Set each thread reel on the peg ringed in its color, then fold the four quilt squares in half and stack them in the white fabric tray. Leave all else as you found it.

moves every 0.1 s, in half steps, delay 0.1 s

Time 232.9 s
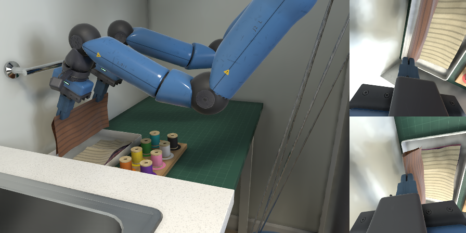C520 R434567475456588517583547469002e535531483 L420567436456588517583547469002e517543408

R472514490 L472514490
R481512493 L479510492
R489508497 L487508495
R494504500 L494504497
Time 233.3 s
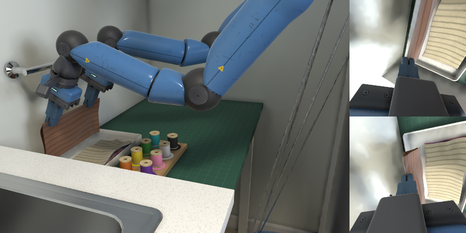C520 R428570472456588516583547469002e531527482 L414570434456588517583547469002e515541407

hold
hold
hold
hold
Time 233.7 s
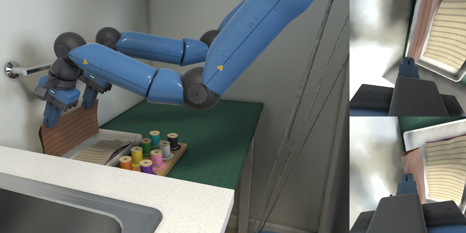C520 R428570472456588516583547469002e531527482 L413570434456588517582547469002e514541407

hold
hold
R503502500 L500502500
R503508500 L501506499
R503512500 L504512499
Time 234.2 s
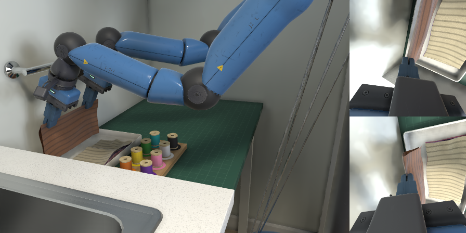C520 R428571472456588516583547469002e531527482 L413571434456588517582547469002e515541407

R504516499 L504516499
R509520498 L507520496
R510522496 L510522496
R513520496 L512520495500500500500
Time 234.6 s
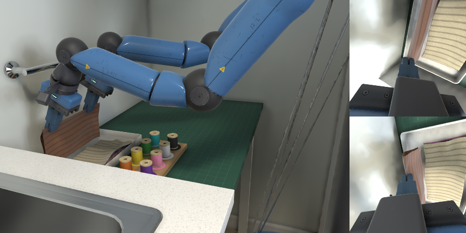C520 R429575472456588516583547469002e533529482 L415575433456588517583547469002e517543407

R516518494 L516518494
R519518494 L517518492
R519518494500502500500 L517516492
R517518495 L517518492
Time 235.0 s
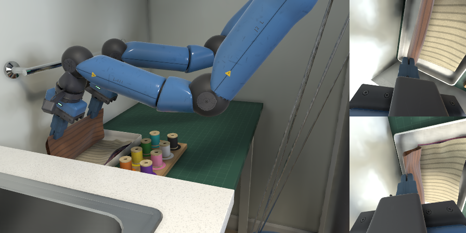C520 R433580471456588516583547469002e536532482 L418579432456588517583547469002e521545406

R517518495 L517518492
R517518495 L516518494
R517518495 L516518494499500499500
R519520494 L517518492
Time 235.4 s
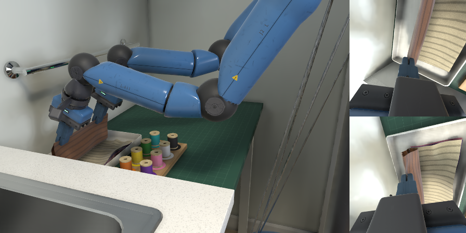C520 R436583469456588516582547468002e540535482 L422583431456588517583547469002e524548405

R517518492501500499500 L517518492
R516518494 L517518492
R517518495499500499500 L517518492
R519518494 L517520492499500499500
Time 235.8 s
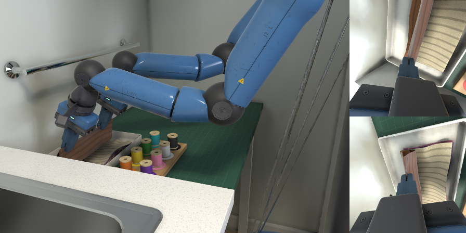C520 R440588468457589517583546468002e542538481 L426588429457589516583546468002e529550403

R519518494 L516518494
R517518495501500499500 L519518494
R516518494500500497500 L517518492500500497500
R517520492499500496500 L517518492499500496500
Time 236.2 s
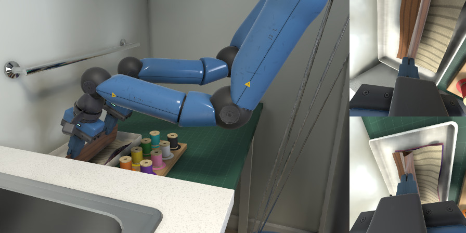C520 R444592467458589516583545468002e545540481 L429592428458589516583545468002e532551402

R519520494499500496500 L517518492499498496500
R519518494499500496500 L519518494499498496500
R519516494499500496500 L520518493499500496500
R520516493497500494500 L522516491497500494500
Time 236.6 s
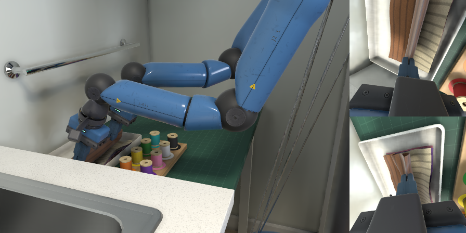C520 R448596465461591515585542468002e547541481 L433596426461591515585542468002e535553402

R522516491496500493500 L522514491496500493500
R520512493498500491500 L519512494496500493500
R519510494498500491500 L516510494496500493500
R514506495497500494500 L513506494497500494500
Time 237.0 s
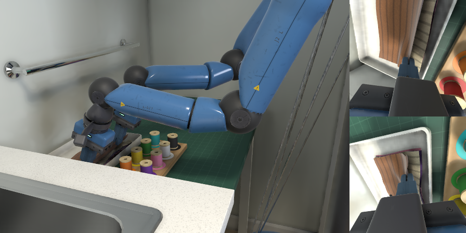C520 R452599463466593514587537467002e548542481 L438599425465593513587537467002e536553402

R510504496 L510504496499500496500
R504502499499500499500 L506502497
hold
R500498500
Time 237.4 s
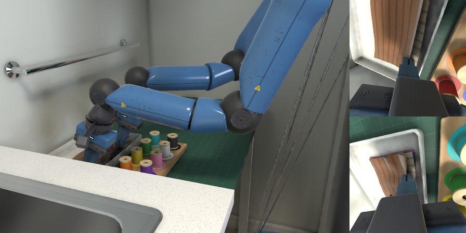C520 R454600463468594512588535466002e549542481 L440600424468594512588534467002e536553401

hold
R501498501501500499511 L500500500500500500511
hold
R500500500500500500500
hold
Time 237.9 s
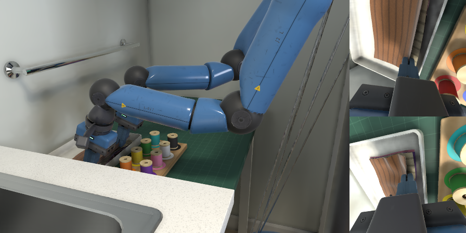C520 R454600463468594513588534467002e548542481 L440600424468594512588534467011e536553401

hold
hold
hold
hold
R500492500 L500492500
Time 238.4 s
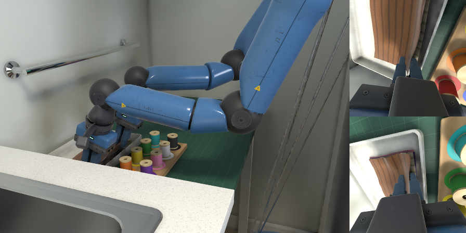C520 R454600463468594512588534467013e548542481 L440600424468594512588534467013e536553401

R501482499 L500484500
R501474499 L503474500
R503466500500500500508 L503466500499500499508
R507458505 L507458505
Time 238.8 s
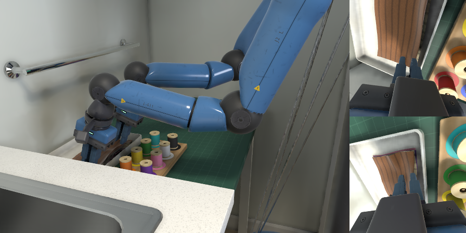C520 R454595463468594512588534466013e549542481 L440595424468594512588534467013e536553402

R509454510500500500515 L508452509500500500515
R511452515 L509452513
R512454516500500500507 L510452518500500500522
R516456521 L514456522
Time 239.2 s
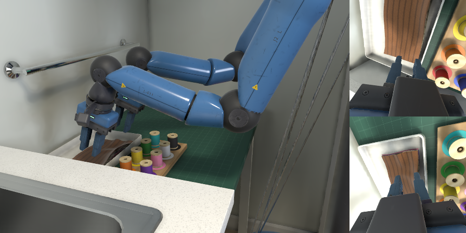C520 R457585465468594512588535467035e550544483 L442584427468594512588534467036e535553403

R519458524500500500506 L519460524500502500506
R521464527 L523464528
R527472530501500499507 L528470531501500499507
R532480533 L532480533
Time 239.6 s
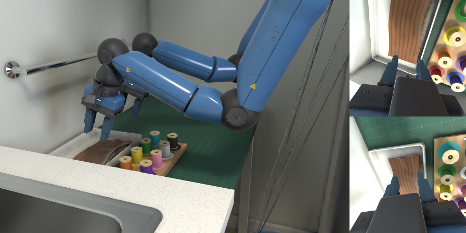C520 R462577471468594512588535467048e554546485 L447576433468594512588534467049e536553405

R535486536500500500505 L534488534500500500504
R535492536 L537492534
R538496536500500500504 L538494536500500500505
R538496536 L538494536
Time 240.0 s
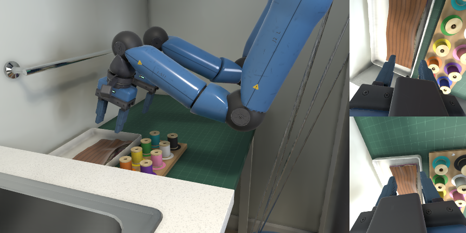C520 R469574479467594512588535467057e560550489 L455575441468594512588534467058e540554406

R537494534501500499505 L537494534500500500504
R537494534 L537496534
R537496534500502500504 L537496534501500499505
R537496534 L537494534
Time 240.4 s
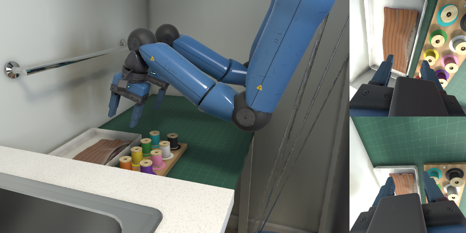C520 R478573487467594512588535467066e567554493 L463573448468594512588534467067e544555408

R537496534500500500505 L537494534500500500504
R538496536 L538496536
R538496536501500499505 L538496536500500500505
R535494536 L537494534
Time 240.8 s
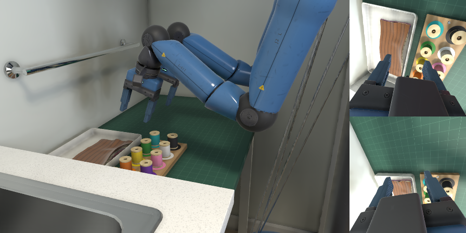C520 R486572495467594512588535467076e575556496 L471572456468594512588534467076e548556409

R535494536500500500504 L537494534500500500504
R537496534 L535494536
R537496534500500500505 L538496536500502497505
R537494534 L538496536
